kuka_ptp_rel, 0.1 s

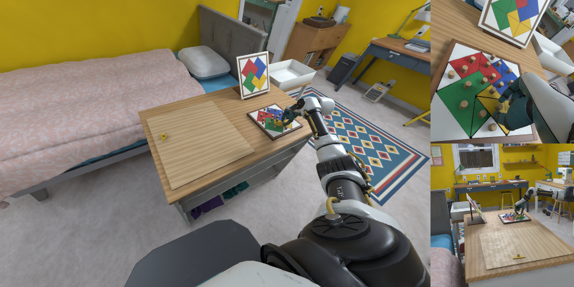R joints 31 55 64 57 -59 -5, 513 -649 32, 5 7 -100, 96 -29 3, 8, tips 15 30 125, 15 63 125, 6 44 74, -10 41 66, -21 39 59. Torso joints 249. Base. Camera 123 -37 579, 56 -27 -79, -39 -92 4

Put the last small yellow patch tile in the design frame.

PTP_REL {A1 -0.08, A2 0.77, A3 1.33, A4 0.19, A5 -0.91, A6 1.09}
GRIP(10.2)
SET_thumb({thumb_x 0.0, thumb_y -2.1, thumb_z 0.0})
SET_index({index_x 0.2, index_y 1.5, index_z 0.0})
